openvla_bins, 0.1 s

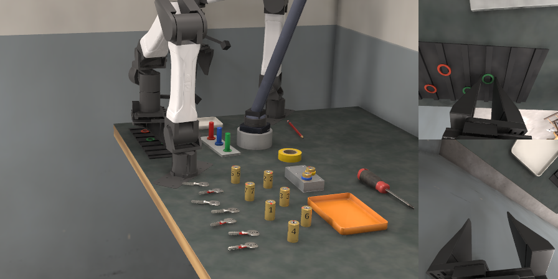R -28 -216 2277, -13 94 33, -49 23 -84, 75. L -122 2 1958, -2 95 31, 16 31 -94, 26. Camera 1481, 2 -95 -31

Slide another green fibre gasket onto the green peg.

128 128 128 128 128 128 255 128 128 128 128 129 127 45
